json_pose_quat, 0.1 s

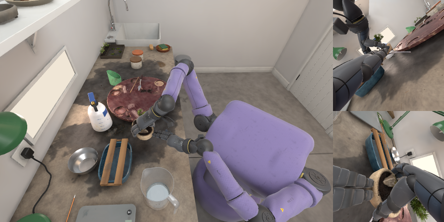R 493 -423 112, -14 -34 -93, 94 -34 -2, 83, tips 16 -12 104, 26 93 106, 7 93 106. L 451 -301 57, 12 -43 -89, -29 85 -45, 26, tips 52 -88 64, 26 -130 85, 7 -130 85. Camera 792 -12 740, -53 -47 -71, -68 74 1
{"right": {"position": [0.493, -0.423, 0.112], "rotation": [0.102, 0.802, 0.566, -0.158], "gripper": 0.083, "thumb": [0.016, -0.012, 0.104], "index": [0.026, 0.093, 0.106], "middle": [0.007, 0.093, 0.106]}, "left": {"position": [0.451, -0.301, 0.057], "rotation": [0.026, -0.155, 0.961, -0.228], "gripper": 0.026, "thumb": [0.052, -0.088, 0.064], "index": [0.026, -0.130, 0.085], "middle": [0.007, -0.130, 0.085]}}

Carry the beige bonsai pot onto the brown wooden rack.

{"right": {"position": [0.494, -0.420, 0.114], "rotation": [0.104, 0.802, 0.567, -0.156], "gripper": 0.074, "thumb": [0.016, 0.016, 0.107], "index": [0.026, 0.062, 0.107], "middle": [0.007, 0.074, 0.108]}, "left": {"position": [0.450, -0.303, 0.056], "rotation": [0.026, -0.149, 0.964, -0.220], "gripper": 0.028, "thumb": [0.051, -0.088, 0.064], "middle": [0.007, -0.133, 0.080]}}
